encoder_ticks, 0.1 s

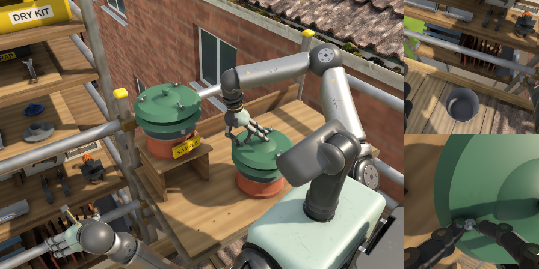R joints 141 26 -137 100 -76 45 -75, 500 -251 248, -15 -11 -98, -75 -64 19, 15, tips 0 -17 145, 23 100 131, 0 15 147, -23 101 131. L joints 30 -4 28 131 7 -109 59, 571 401 240, 77 7 -64, 9 -100 0, 126, tips 0 76 145, 23 -74 146, 0 -74 147, -23 -74 146. Torso joints 642. Base. Camera -112 475 1052, 59 -51 -63, -67 -74 -4
3651,2344,487,3181,1182,2559,1195,15,0,-17,145,23,100,131,0,15,147,-23,101,131,2388,2003,2361,3535,2131,810,2725,126,0,76,145,23,-74,146,0,-74,147,-23,-74,146,642,0,0,2048

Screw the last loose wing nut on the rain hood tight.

3669,2333,481,3192,1186,2555,1110,6,0,-15,143,23,104,128,0,8,143,-23,103,129,2388,2003,2361,3536,2131,810,2725,126,0,75,145,23,-74,147,0,-75,146,-23,-74,147,642,0,0,2048
